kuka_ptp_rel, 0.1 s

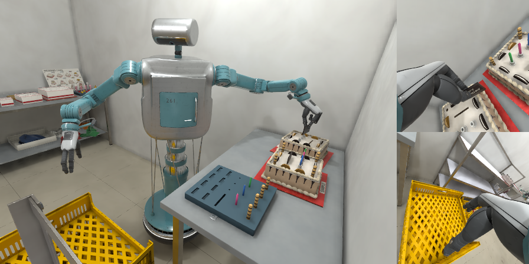R joints -37 45 36 123 54 -57 2, 325 -465 35, 0 0 -100, 100 0 0, 96, tips 15 -12 123, 21 106 124, 4 106 125. L joints 128 118 -109 105 62 -69 27, 320 655 178, 0 -1 -100, -79 -62 0, 0, tips 15 -35 125, 17 -50 125, 6 -45 63. Torso joints 315. Base. Camera 1135 -107 506, -90 20 -38, 19 98 5

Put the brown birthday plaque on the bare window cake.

L: PTP_REL {A1 0.60, A2 0.21, A3 -0.37, A4 -4.66, A5 2.00, A6 1.76, A7 -5.12}
L: GRIP(0.4)
